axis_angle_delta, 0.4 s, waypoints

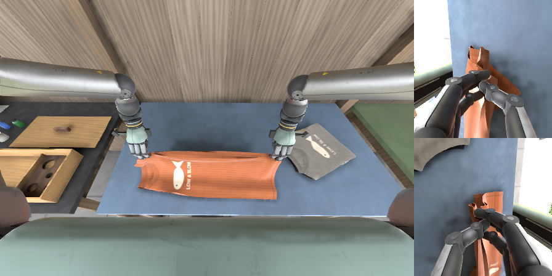R 419 -312 982, -35 0 -94, -94 1 35, 0, tips 0 4 140, 23 -6 140, 0 15 149, -23 -2 142. L 426 284 983, -35 0 -94, 94 0 -35, 0, tips 0 2 141, 23 3 141, 0 -16 148, -23 -5 145. Base. Head 0 55. Camera 128 0 1540, 57 0 -82, 0 -100 0

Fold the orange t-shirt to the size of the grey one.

right position: 3.7 -0.1 -3.7; rotation: -0.02 -1.00 0.03 0.3; thumb: 0.0 1.4 -0.9; index: 0.0 0.0 0.0; middle: 0.0 -2.3 -1.0; ring: 0.0 -0.4 -0.2
left position: 3.7 0.1 -3.7; rotation: 0.00 -0.99 0.15 0.3; thumb: 0.0 -1.6 -0.9; index: 0.0 -0.1 0.0; middle: 0.0 1.9 -0.8; ring: 0.0 0.9 -0.4
base: 0.0 0.0 0.0
head: -0.1 0.0
